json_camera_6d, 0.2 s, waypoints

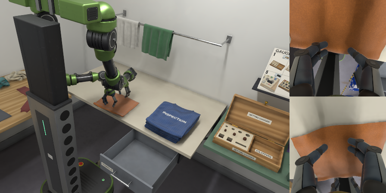R -183 -18 1881, -8 84 53, 81 36 -45, 50, tips 0 -34 145, 12 33 146, -12 33 147. L -277 59 1744, -9 85 53, 89 30 -34, 50, tips 0 34 146, 12 -33 147, -12 -33 147. Base. Camera 1854, 8 -84 -53
{"right": {"position": [-0.183, -0.018, 1.881], "rotation": [0.576, -0.397, 0.715, 0.813, 0.365, -0.454], "gripper": 0.050, "thumb": [0.000, -0.034, 0.145], "index": [0.012, 0.033, 0.146], "middle": [-0.012, 0.033, 0.147]}, "left": {"position": [-0.277, 0.059, 1.744], "rotation": [0.452, -0.438, 0.777, 0.888, 0.305, -0.345], "gripper": 0.050, "thumb": [0.000, 0.034, 0.146], "index": [0.012, -0.033, 0.147], "middle": [-0.012, -0.033, 0.147]}, "base": [0.000, 0.000, 0.000]}

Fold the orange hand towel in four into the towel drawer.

{"right": {"position": [-0.183, -0.003, 1.893], "rotation": [0.504, -0.426, 0.752, 0.860, 0.328, -0.390], "gripper": 0.051, "thumb": [0.000, -0.034, 0.145], "index": [0.012, 0.033, 0.146], "middle": [-0.012, 0.034, 0.147]}, "left": {"position": [-0.270, 0.075, 1.757], "rotation": [0.471, -0.438, 0.766, 0.878, 0.311, -0.363], "gripper": 0.051, "thumb": [0.000, 0.034, 0.146], "index": [0.012, -0.033, 0.147], "middle": [-0.012, -0.033, 0.147]}, "base": [0.000, 0.000, 0.000]}
